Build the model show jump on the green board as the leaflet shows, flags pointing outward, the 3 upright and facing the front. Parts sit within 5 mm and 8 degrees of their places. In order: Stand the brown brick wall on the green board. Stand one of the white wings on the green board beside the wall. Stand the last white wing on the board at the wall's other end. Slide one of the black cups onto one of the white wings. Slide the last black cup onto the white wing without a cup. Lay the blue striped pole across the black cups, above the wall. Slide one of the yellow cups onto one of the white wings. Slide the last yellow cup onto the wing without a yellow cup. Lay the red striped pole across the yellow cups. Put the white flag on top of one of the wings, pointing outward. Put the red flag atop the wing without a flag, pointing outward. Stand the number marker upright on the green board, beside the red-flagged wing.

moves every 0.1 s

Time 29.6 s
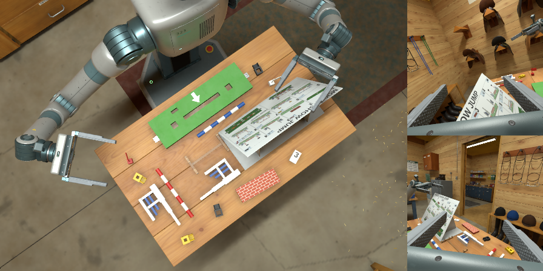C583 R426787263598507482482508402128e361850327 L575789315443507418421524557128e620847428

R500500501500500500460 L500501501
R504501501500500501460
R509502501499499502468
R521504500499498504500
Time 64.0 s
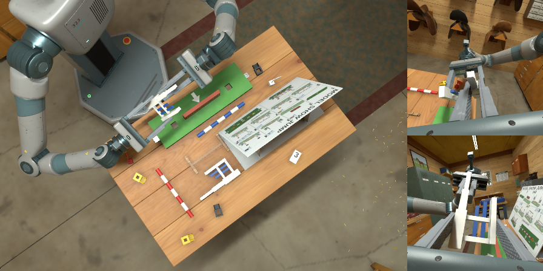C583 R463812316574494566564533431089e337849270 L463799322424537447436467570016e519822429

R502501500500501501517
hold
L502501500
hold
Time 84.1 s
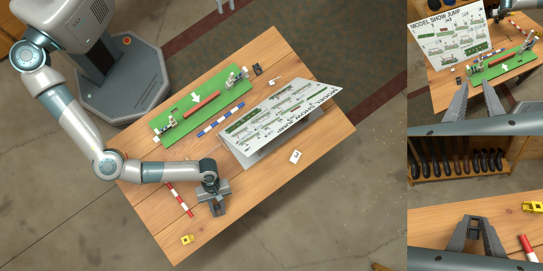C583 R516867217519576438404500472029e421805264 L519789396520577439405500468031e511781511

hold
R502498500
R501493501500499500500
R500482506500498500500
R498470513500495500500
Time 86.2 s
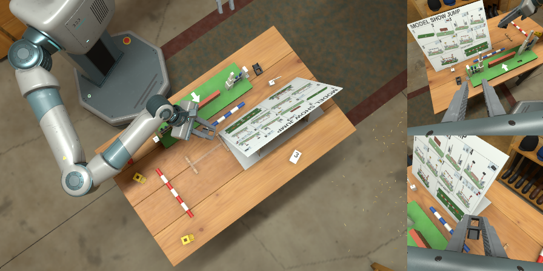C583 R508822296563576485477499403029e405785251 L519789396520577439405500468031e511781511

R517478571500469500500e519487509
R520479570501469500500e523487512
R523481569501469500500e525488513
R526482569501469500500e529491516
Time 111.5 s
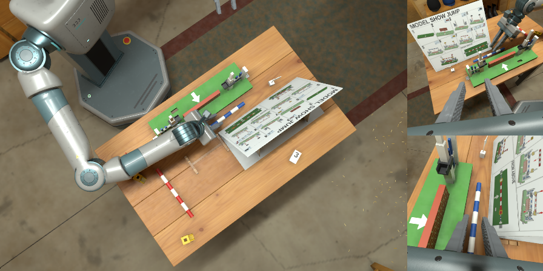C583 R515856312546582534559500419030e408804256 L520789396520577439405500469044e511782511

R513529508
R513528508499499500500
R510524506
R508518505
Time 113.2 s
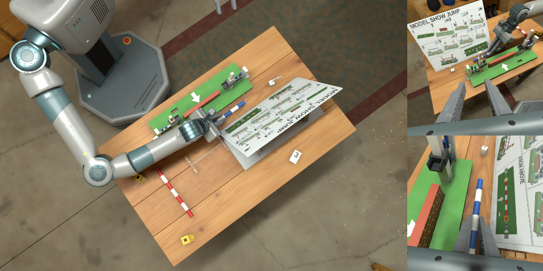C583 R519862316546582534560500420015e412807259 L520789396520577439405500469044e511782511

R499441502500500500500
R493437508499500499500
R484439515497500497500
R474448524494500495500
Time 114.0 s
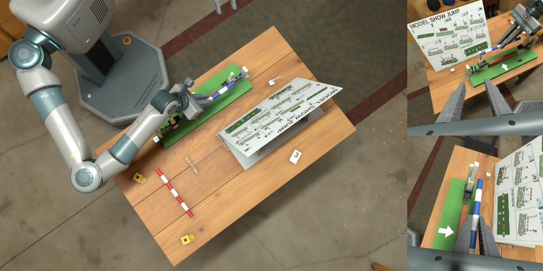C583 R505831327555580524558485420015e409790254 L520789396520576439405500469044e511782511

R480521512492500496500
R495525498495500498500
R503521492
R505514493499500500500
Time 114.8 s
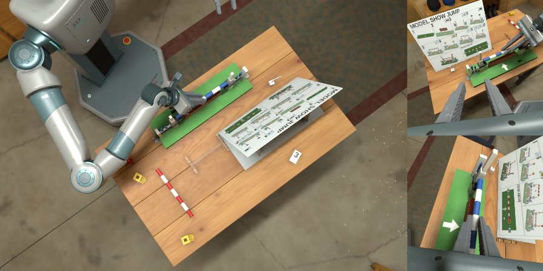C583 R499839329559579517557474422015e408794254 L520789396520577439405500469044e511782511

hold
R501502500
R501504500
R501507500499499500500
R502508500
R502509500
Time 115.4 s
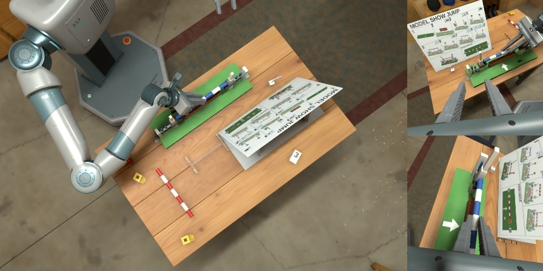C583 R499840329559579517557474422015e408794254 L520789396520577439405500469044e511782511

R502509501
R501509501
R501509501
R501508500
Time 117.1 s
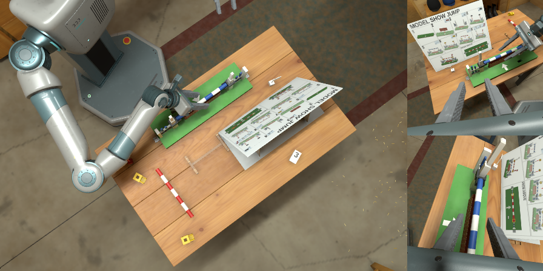C583 R499845329559579517557473422054e407798254 L520789396520577439405500469044e511782511

R492480497
R488468496
R485454492501502501500e483467488
R482446489501504502500e481460487
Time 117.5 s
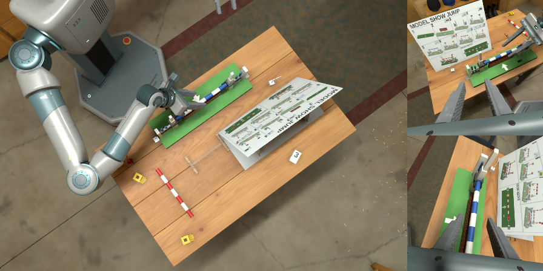C583 R495835328559579516557474422054e405792252 L520789396520576439405500469044e511782511

R478445481502508502500e475459486
R473450473503512503500e467464485 Le503497495
R467459464504516504500e457471484
R463465458505518504500e449476484
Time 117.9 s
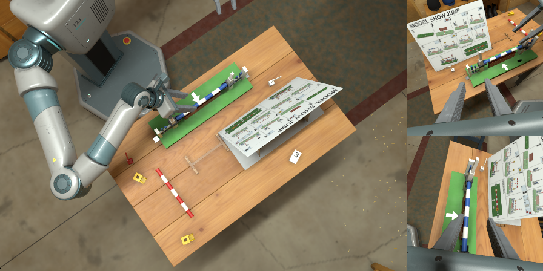C583 R486817320559580512548478415054e397779248 L520789396520577439405499469044e511782511

R458474454505520504500e441482484
R457479453505521503500e437485486
R456486452505522503500e435490489
R455491451505523502500e431493492
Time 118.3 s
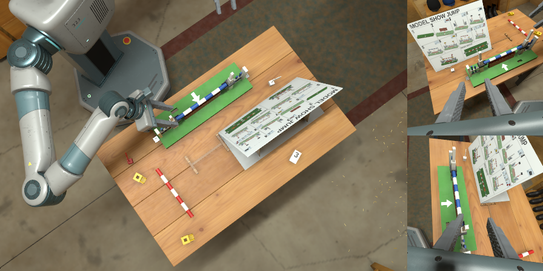C583 R473810306558581504529484406054e378773243 L520789396520576439405500469044e511781512

R454499450505523502500
R454505449504523501500
R455513451504523501500 L502501500
R456520451504523501500
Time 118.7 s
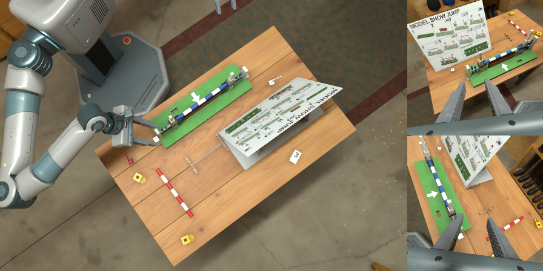C583 R455810287556582492500490400054e356774241 L520789396520576439405500469044e511781512

R457525454504522500500
R459530454504521500500
R460534457504520499500
R462538458504519499500
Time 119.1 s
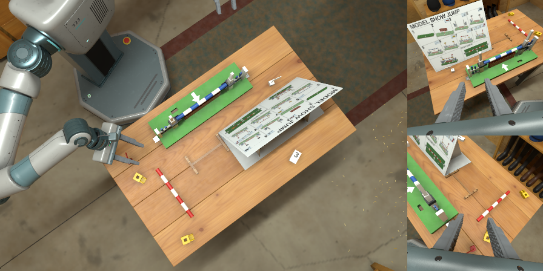C583 R443817273554583484478495403054e334779244 L520789396520576439405500469044e511781511

R465543462503518498500
R469549467502516499500
R477554476501512499500
R485557484501508499500
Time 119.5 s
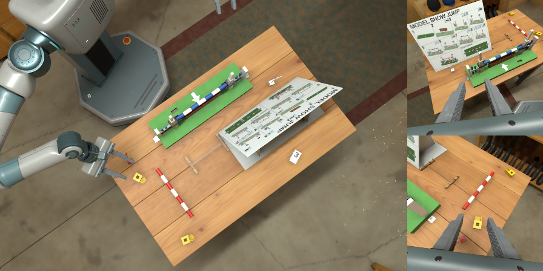C583 R430834259551582475457500410054e317781250 L520789396520576439405500469044e511781511

R492553492
R497546496
R500533499
R501523500
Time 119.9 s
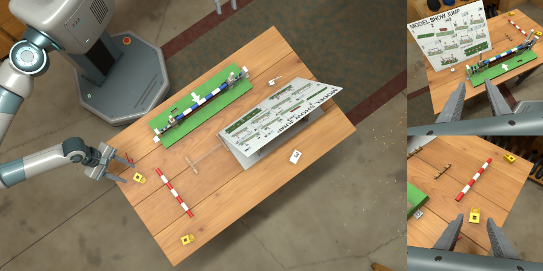C583 R427850257551582474454500411054e315783251 L520789396520577439405500469044e511781511

R501513501
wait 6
R502500500
hold
hold
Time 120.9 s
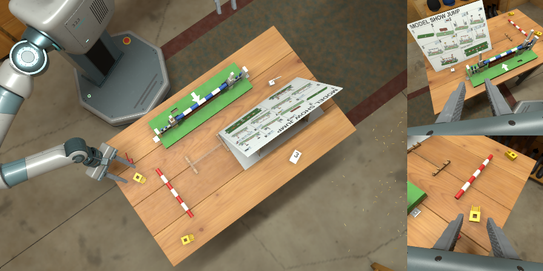C583 R427853257551582474454500411054e315783251 L520789396520577439405500469044e511781511

hold
R504506499
R507513498
R511521496
R513525495
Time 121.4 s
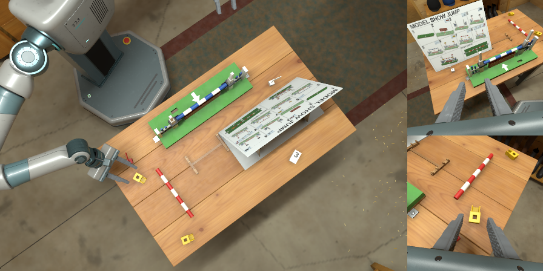C583 R428855256551582474454500411054e317785250 L520789396520576439405500469044e511781511

R514527494
R513527494e510505496
R511522496
R508516497499499500500
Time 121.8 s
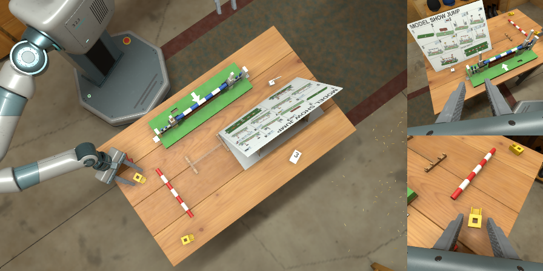C583 R433865254551582474454500411054e322788248 L520789396520577439405500469044e511781511

R505510499
hold
hold
hold
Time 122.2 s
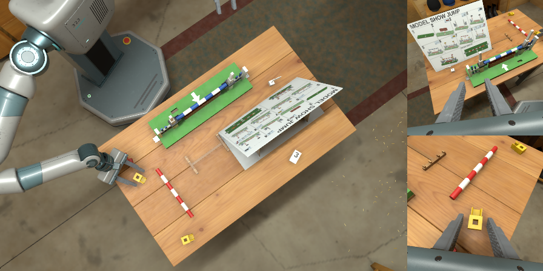C583 R434867253551582474455500411054e324788248 L520789396520576439405500469044e511781511

R501500500500500500460
R501500500500500500460
R501501500500500500460
R501501500500500500471
R501500501
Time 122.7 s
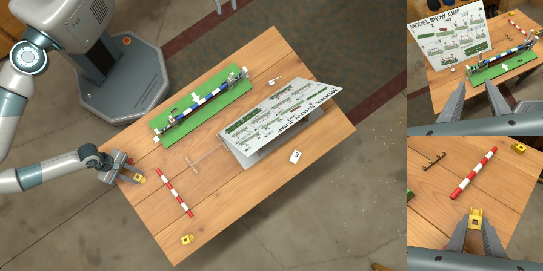C583 R434867253551582474455500411029e323788248 L520789396520577439405500469044e511781511

R502495501
R503488502
R506474506500497501500
R509462511500494501500
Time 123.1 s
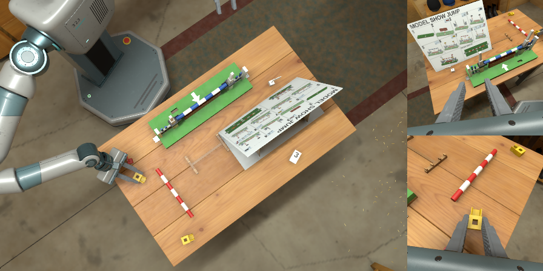C583 R434864254551582474455500410029e323787248 L520789396520577439405500469044e511781511

R516452521500488500500
R523449530500483500500
R529449538500478500500
R532450542500476500500
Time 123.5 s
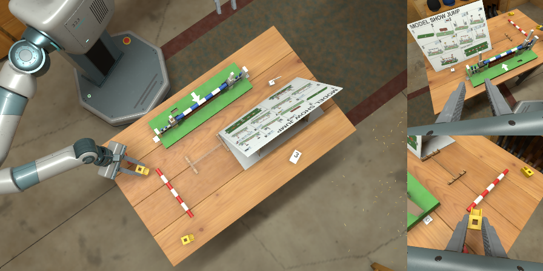C583 R440847262555582483471499404029e326785247 L520789396520576439405500469044e511781511

R533451545501474500500
R533453546500474500500e527488492 Le505498494
R533454547500473500500
R533456548500473500500
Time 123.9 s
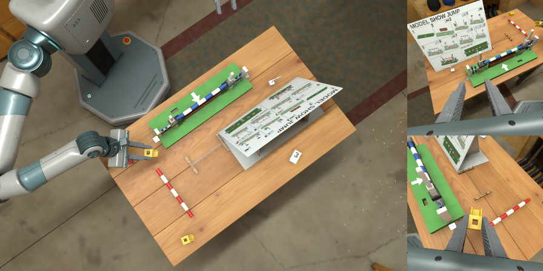C583 R451830277557582500501499400029e338781243 L520789396520577439405500469044e511781511

R534458549501472500500
R535460550501471500500
R534464550501471500500
R533470549500472500500
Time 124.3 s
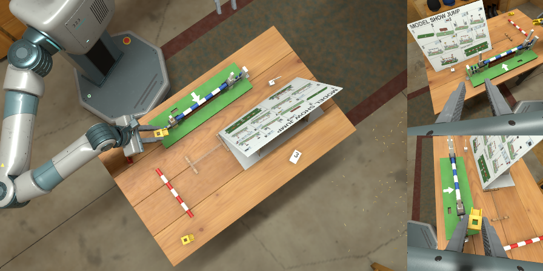C583 R460818292554582517530500405029e356777241 L520789396520577439405500469044e511781511

R529482543500475500500e542493500
R524494536500480500500e533497501
R516504524500486500500e519502501
R509509514e506505500
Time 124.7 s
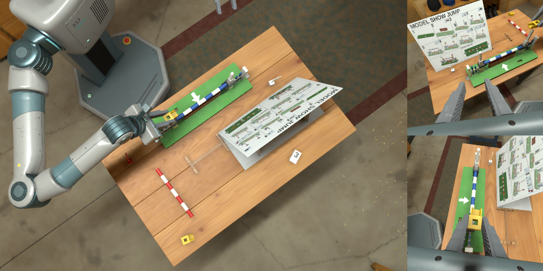C583 R470812307547582532557500418029e371775242 L520789396520577439405500469044e511781511

R505508506500497500500e497505499
Re493501499
hold
hold
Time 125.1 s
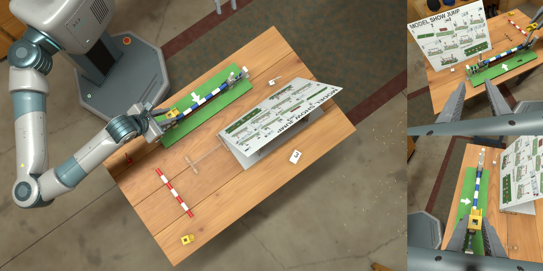C583 R471814308546582533559500419029e372776242 L520789396520577439405500469044e511781511

hold
hold
R501503500
R501505500501499500500
R500507501
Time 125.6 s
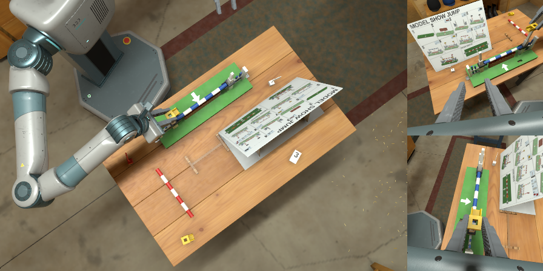C583 R471814308546582533559500419029e372776242 L520789396520576439405500469044e511781511

R500508501
R501508501
R501508500
R502508500
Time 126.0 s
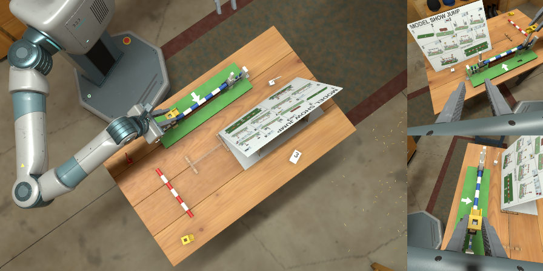C583 R471816308546582534559500420029e371778242 L520789396520576439405500469044e511781511

R501508500
R502508500
R502508500
R502508500
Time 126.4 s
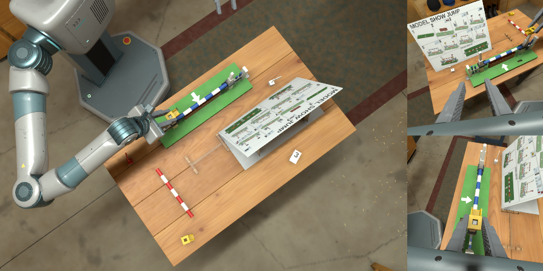C583 R471819308546582534559500420029e371779242 L520789396520577439405500469044e511781511

R501509501
R501509501
R501509501
R501508500
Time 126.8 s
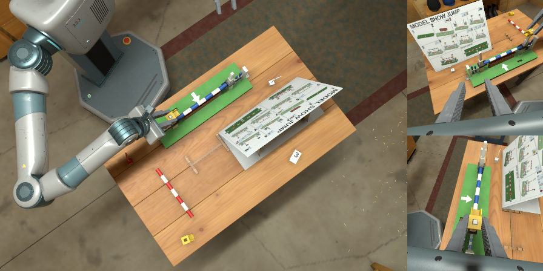C583 R471821308546582534559500420029e371780242 L520789396520577439405500469044e511781511

R501508500
R502508500
R502508501
R502508501
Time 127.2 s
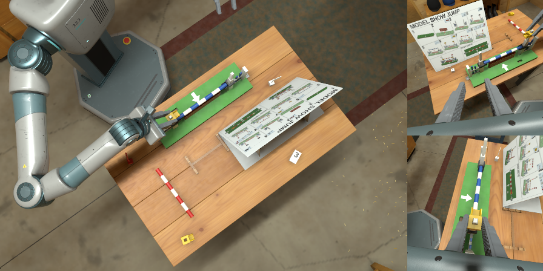C583 R471823308546582534559500420029e371781242 L520789396520577439405500469044e511781511

R501508501
R501508500
R501508500
R502508500
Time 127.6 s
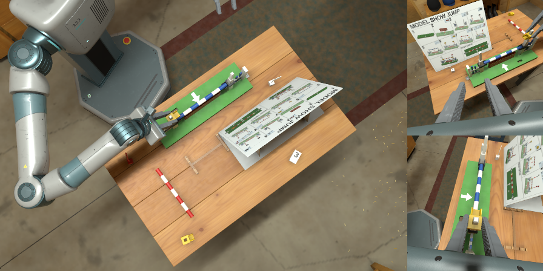C583 R470826308546582534559500420029e370783242 L520789396520577439405500469044e511781511

R502508501
R502508501
R501509501
R501509500
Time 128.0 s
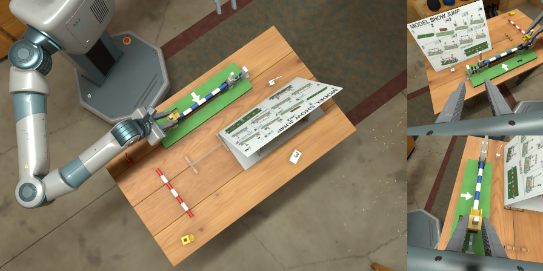C583 R471828309546582534559500420029e370784242 L520789396520577439405500469044e511781511

R501509500
R502508500
R502508500
R502507501
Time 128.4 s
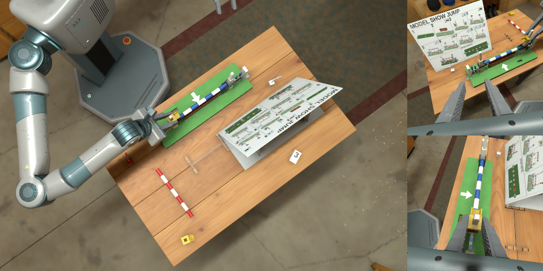C583 R471831308546582534559500420029e370785242 L520789396520577439405500469044e511781511

R501505501
hold
hold
R501503500
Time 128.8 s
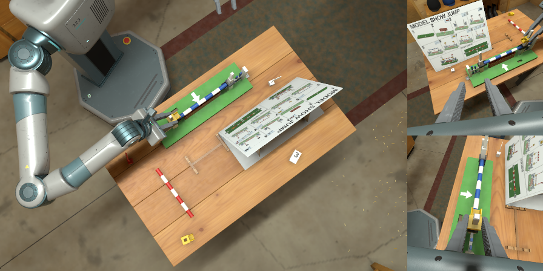C583 R471832309546582534559500420029e370786242 L520789396520576439405500469044e511781511

hold
R501503500500500500540
R501503500500500501540
R501503500500500501540
hold
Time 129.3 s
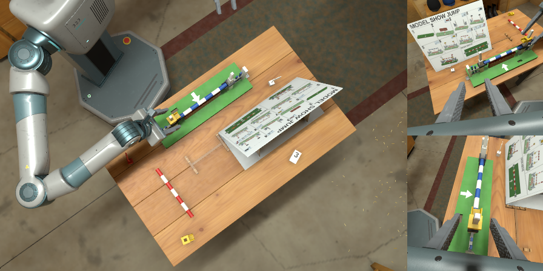C583 R470832308546582534559500420069e370786242 L520789396520577439405500469044e511781511

R502501501
hold
hold
R500497499
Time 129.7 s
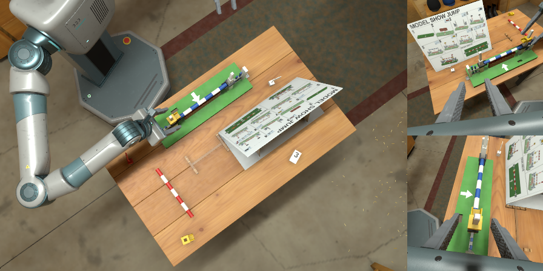C583 R471832308546582534559500420073e370786242 L520789396520576439405500469044e511781511

R498492497
R493483490500503500500
R488475481499508501500
R485476464498518502500e462482498
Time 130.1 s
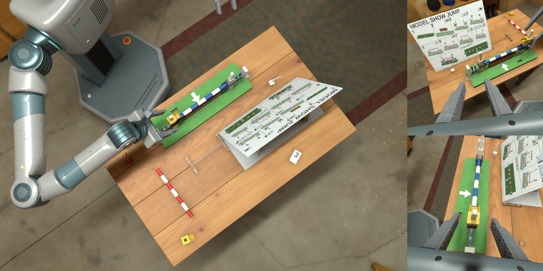C583 R468826304547582532555500417073e367783241 L520789396520576439405500469044e511781511

R484484448498529504500e458483499
R486497435498538505500
R489506429498542506500
R494512427498542507500
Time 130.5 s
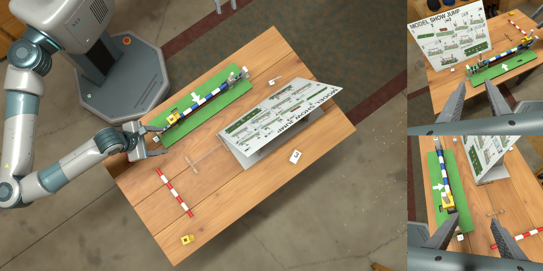C583 R463824283551585509516500401073e356779241 L520789396520576439405500469044e511781512

R499516427499541507500
R504518429500539506500
R507520430500536505500e503502500
R511521431500533505500e508501499
